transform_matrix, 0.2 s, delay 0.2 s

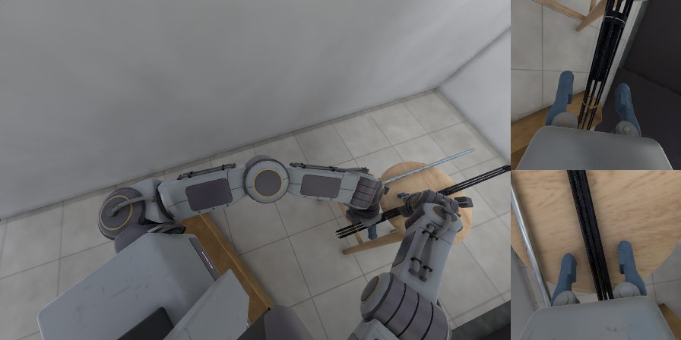R 641 -203 469, 45 -20 -87, -34 -94 4, 62. L 477 -141 468, 2 -55 -84, -29 -80 52, 62. Base. Camera 195 44 1026, 23 28 -93, 78 -63 0
right matrix: 0.826 -0.337 0.452 0.641 -0.276 -0.941 -0.197 -0.203 0.491 0.038 -0.870 0.469; gripper: 0.062
left matrix: 0.957 -0.291 0.022 0.477 -0.232 -0.804 -0.547 -0.141 0.176 0.518 -0.837 0.468; gripper: 0.062
base: 0.000 0.000 0.000

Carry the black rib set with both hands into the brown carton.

right matrix: 0.826 -0.336 0.452 0.641 -0.276 -0.941 -0.196 -0.202 0.492 0.037 -0.870 0.469
left matrix: 0.957 -0.290 0.020 0.477 -0.232 -0.805 -0.546 -0.141 0.175 0.518 -0.837 0.468; gripper: 0.017
